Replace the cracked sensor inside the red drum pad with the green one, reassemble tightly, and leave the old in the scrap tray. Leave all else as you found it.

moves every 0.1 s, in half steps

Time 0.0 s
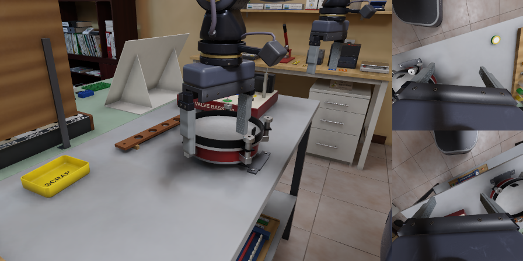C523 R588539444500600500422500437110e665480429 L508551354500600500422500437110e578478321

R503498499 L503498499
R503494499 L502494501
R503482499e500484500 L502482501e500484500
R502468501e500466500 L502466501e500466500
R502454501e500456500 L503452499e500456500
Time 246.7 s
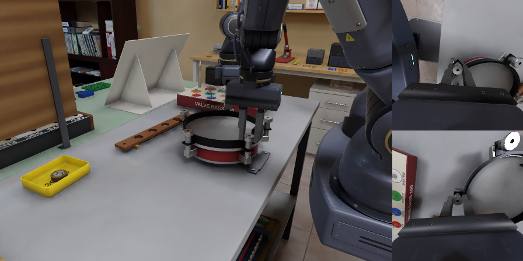C523 R524569451500600500481500402023e586461455 L530568393499600500413499550023e521463332

R498500499500618500500 L502500501500620500500
R498500499500620500500 L502500501500622500500e466528488
R498500499500620500500 L502500501500620500500
R498500499500618500500 L502500501500616500500
R500500500500618500500 L503500499500618500500
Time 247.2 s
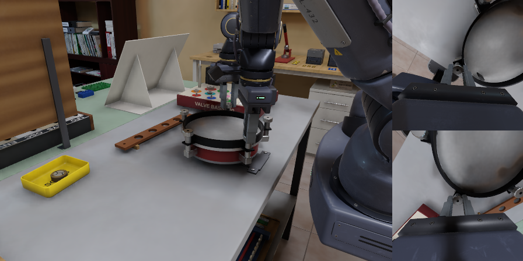C523 R524569451500600499403500475023e583458445 L530569393499600500508500600023e513469329

R500500500500620500500 L503500499500620500500
R500500500500620500500 L503500499500620500500e465540490
R500500500502618501500 L503500499500618500500
R502500501502618501500 L503500499500618500500
R502500501500618500500 L503500499500618500500
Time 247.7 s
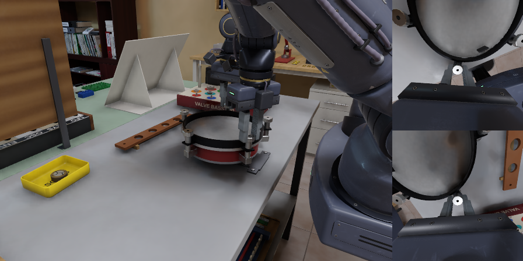C523 R524569451499600500435500576023e580457434 L530569393500600501593500537023e505479326

R502500501500612500500 L503500499500612500500e472544497
R502498501500572500500 L503500499500572500500
L503500499500526500500
hold
hold
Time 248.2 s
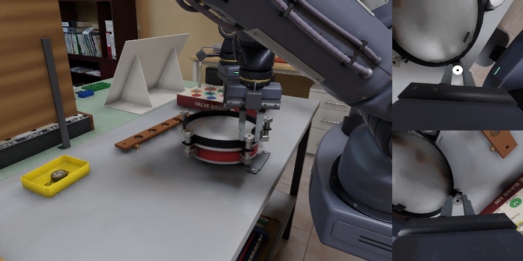C523 R524569451499600500483500599023e578458428 L530569393500600501599500483023e501485325

R502498501500500500511 L501500498500498500511
hold
hold
hold
R503500499500492500500 L502498501500492500500
R503500499500450500500 L504498501500450500500
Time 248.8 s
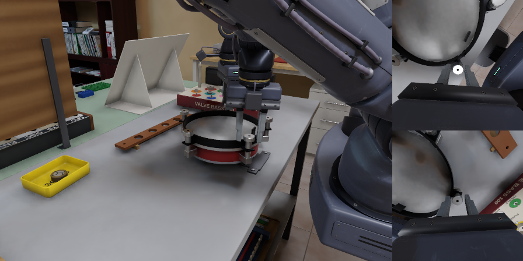C523 R524569451499600500481500598034e578458428 L530569393501600501599500486034e501484325

R503500499500406500500 L504498501500406500500
R503498499500384500500e514500551 L502498501500384500500
R502498501500380500500 L502498501500380500500
R502498501500382500500 L502498501500382500500e526468511
R503498499500382500500 L503500499500382500500
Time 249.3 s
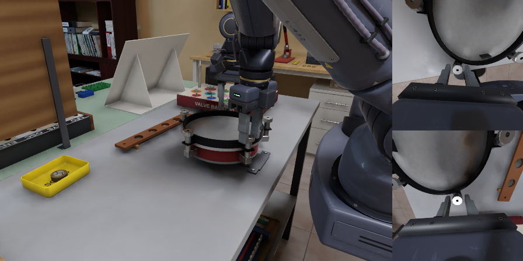C523 R524569451500600500407500536034e582458440 L530569393500600501565499576034e509474327

R503500499500380500500 L501500498500380500500
R503500499500378500500 L501498498500378500500
R503498499500380500500 L502498501498380499500
R502498501500382500500 L502498501498382499500e523478514
R502500501498380499500 L502498501500380500500
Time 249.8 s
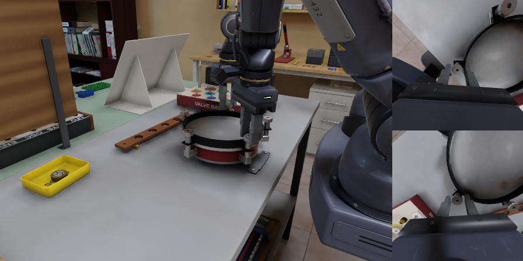C523 R524569451500600500428500431034e584459450 L530569393500600500459500591034e517466330

R501500498498382499500 L503500499499380502500
R503498499500382500500 L503500499499382502500
R502498501500382500500 L503498499500382500500
R502498501500380500500 L503498499500380500500e520486509
R501500498500380500500 L501498498500380500500
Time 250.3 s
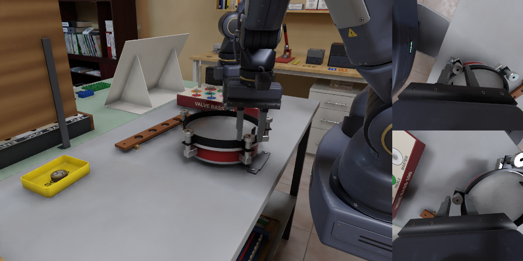C523 R524569451501600500530499405034e586463459 L530569393500600499400500503034e524460334

R501500498500380500500 L501500498500380500500
R503500499500380500500 L503498499500378500500
R502498501500382500500 L502498501500382500500
R503498499500380500500 L502498501500380500500
R501498498500380500500 L502500501500380500500
